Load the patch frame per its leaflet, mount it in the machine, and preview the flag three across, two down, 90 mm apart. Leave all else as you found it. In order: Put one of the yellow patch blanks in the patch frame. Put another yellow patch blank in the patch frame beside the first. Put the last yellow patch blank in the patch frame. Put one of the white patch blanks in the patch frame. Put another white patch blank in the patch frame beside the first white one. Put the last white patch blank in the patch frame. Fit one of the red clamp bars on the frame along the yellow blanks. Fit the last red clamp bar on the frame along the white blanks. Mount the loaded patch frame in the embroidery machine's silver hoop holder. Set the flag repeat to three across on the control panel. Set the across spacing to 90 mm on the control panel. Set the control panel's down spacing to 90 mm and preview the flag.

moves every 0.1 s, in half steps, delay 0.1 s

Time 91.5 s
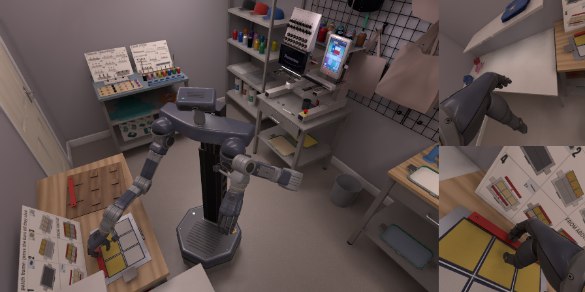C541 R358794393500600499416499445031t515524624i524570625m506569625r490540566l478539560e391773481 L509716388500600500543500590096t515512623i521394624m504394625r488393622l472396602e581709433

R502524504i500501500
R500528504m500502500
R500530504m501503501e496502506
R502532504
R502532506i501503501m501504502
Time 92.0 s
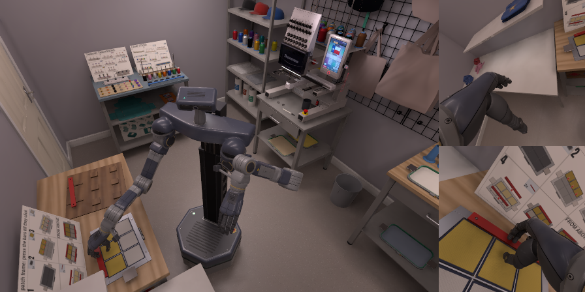C541 R358795392498600497416497446030t515524624i523568624m506568624r490540566l478539560e390773481 L509716388500600500544500590096t515512623i521394624m504394625r488393622l472396602e581709433

Rm501505502
Ri501504502
Ri501505502m500506503
R502530504t500498500i501507502m500509503
R502518504i501508502m500510503
R502502506t500498500i501509502
R493476512m500509502
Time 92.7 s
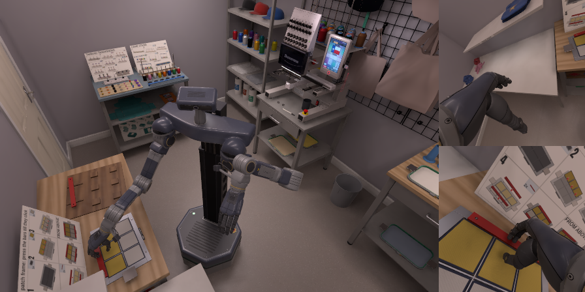C541 R358795393498600498416497446033t515522624i523570625m506570625r490540566l478539560e390773481 L509716388500600500543500590096t515512623i521394624m504394625r488393622l472396602e581709433

R481454521502500498500i501506501m500507502
R460458550i500498499m500498499
R438480577i499496499m500495499
R430494587500502500500i499496499m500494498
R428498585m500497499
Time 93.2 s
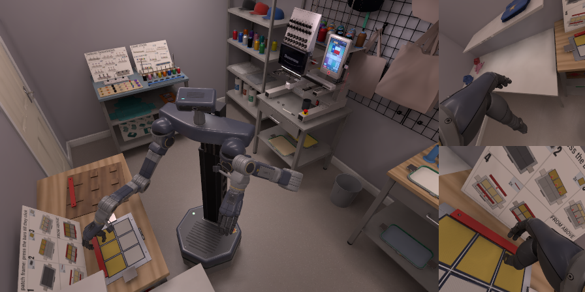C541 R348788405500600499416499446038t515521624i524574626m506575626r490540566l478539560e387775489 L509716388500600500543500590096t515512623i521394624m504394625r488393622l472396602e581709433

R426502583i500499500
R428502583500502498500e486510545
R428500585e484508543
R430500585500502500500e488506539
R430498585
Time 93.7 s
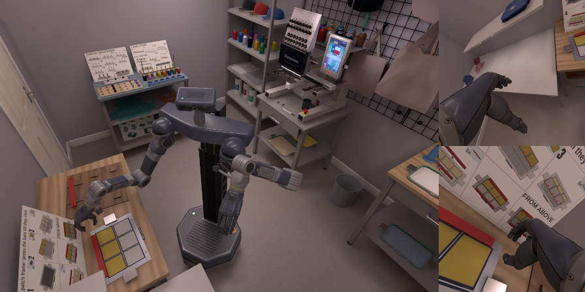C541 R328788428500600499415500447037t515521624i524573626m506573625r490540566l478539560e384778501 L509716388500600500543500590096t515512623i521394624m504394625r488393622l472396602e581709433

R428498585500502500500
R428500585
R428500583500502502500
R430500583
R430500585500502500500
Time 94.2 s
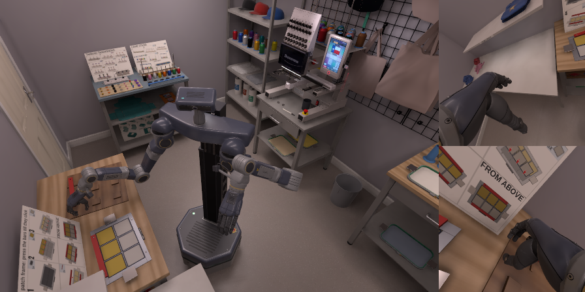C541 R308788452500600499414500448037t515521624i524573626m506573625r490540566l478539560e380778509 L508716388500600500543500590096t515512623i521394624m504394625r488393622l472396602e581709433

R430498585500504500500
R430498583
R430498583
R432500583500502500500e467474530
R441500571
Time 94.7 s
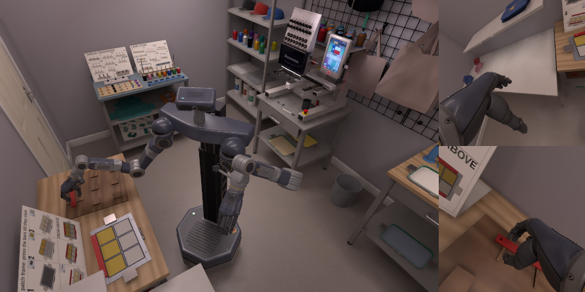C541 R288788475501600499413500450037t515521624i524573626m506573625r490540566l478539560e372772517 L508716388500600500543500590096t515512623i521394624m504394625r488393622l472396602e581709433

R451500558
R466504542
R481508527500502502500
R489506514
R498506506
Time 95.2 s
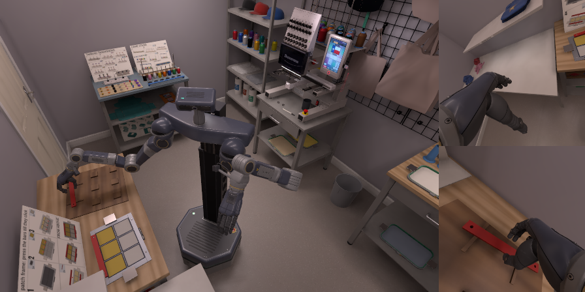C541 R278789487500600499413500451037t515521624i524573626m506573625r490540566l478539560e368768520 L508716388500600500543500590096t515512623i521394624m504394625r488393622l472396602e581709433

hold
R502502502
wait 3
R502498500
hold
R504498498
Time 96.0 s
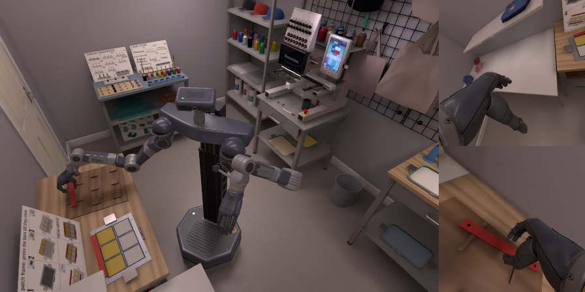C541 R277790488500600499413500451037t515521624i524573626m506573625r490540566l478539560e368768520 L508716388500600500543500590096t515512623i521394624m504394625r488393622l472396602e581709433

hold
hold
hold
R502512502
R502524502
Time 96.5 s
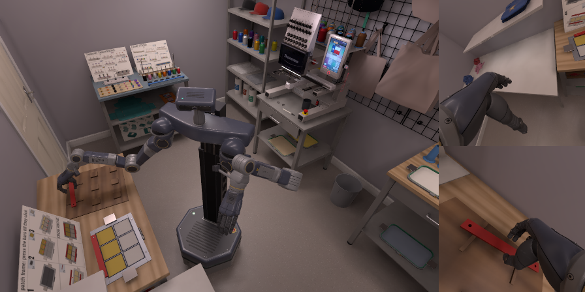C541 R278791487500600499413500451037t515521624i524573626m506573625r490540566l478539560e369769520 L508716388500600500543500590096t515512623i521394624m504394625r488393622l472396602e581709433

R502524502
R502516502
hold
R502500502
hold
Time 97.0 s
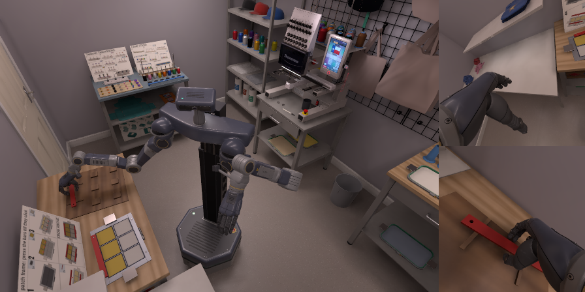C541 R278796487500600499413500451037t515521624i524573626m506573625r490540566l478539560e370770520 L508716388500600500543500590096t515512623i521394624m504394625r488393622l472396602e581709433

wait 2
Rt500503500i500495500m500496500
Rt500504500i500494500m500495500
Rt500504500i500494500m500495500
Rt500504500i500494500m500495500
Rt500504500i500494500m500495500
Rt500504500i500494500m500495500
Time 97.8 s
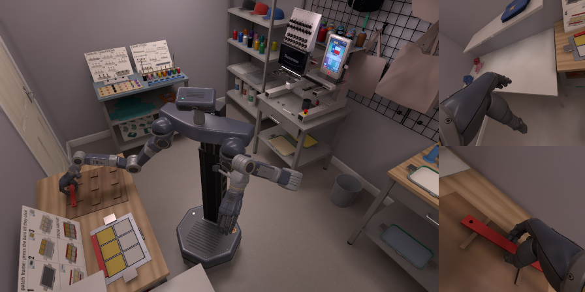C541 R278796487500600499413500451026t515525624i524566626m506567625r490540566l478539560e370770520 L508716388500600500543500590096t515512623i521394624m504394625r488393622l472396602e581709433

Rt500499500i500499499m500495500
Rt500504499i500497499m500499499
Rt501513497i499493498m500496498r500500498l501500498
Rt502521494i498490497m499493497r500500497
Rt503523493i498489496m499491496r500500497l501500497
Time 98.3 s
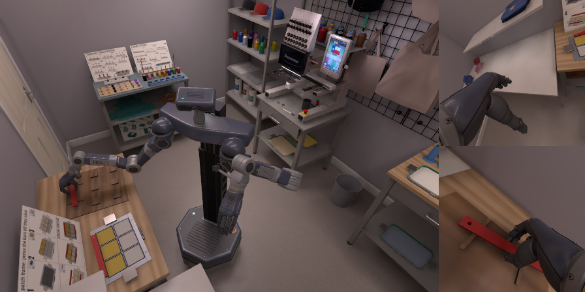C541 R278795487500600499413500451021t515527624i524562626m506563625r490540565l479539559e370770520 L508716388500600500543500590096t515512623i521394624m504394625r488393622l472396602e581709433

R502490500i498488496m499490496r500500497
R504478500r500500497l500500498
R510464494r500500497l500500498
R525456487r500500497l500500498
R553468470
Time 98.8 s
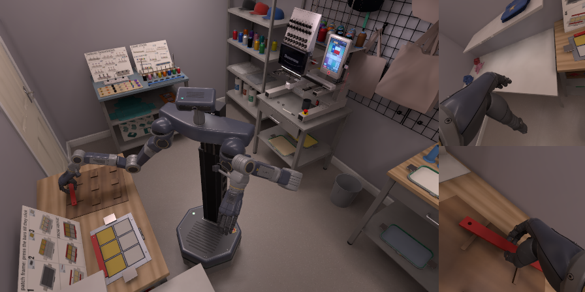C541 R279791487500600499413500451020t515528624i524562625m506563625r490540561l479540555e370770519 L508716388500600500543500590096t515512623i521394624m504394625r488393622l472396602e581709433

R578486456r500501497l500501498
R586496450502498498500
R588498450
R588500450500498500500r499501499l500501498
R588502450e542528494
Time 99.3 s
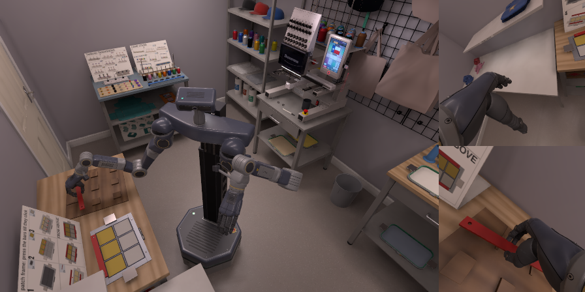C541 R301787474500600500413500451020t515528624i524562625m506563625r490541557l478541553e382780516 L508716388500600500543500590096t515512623i521394624m504394625r488393622l472396602e581709433

R588500450500498498500
R588500450500498498500t502522493r500502499
R586500450
R586500448500498500500
R586500450
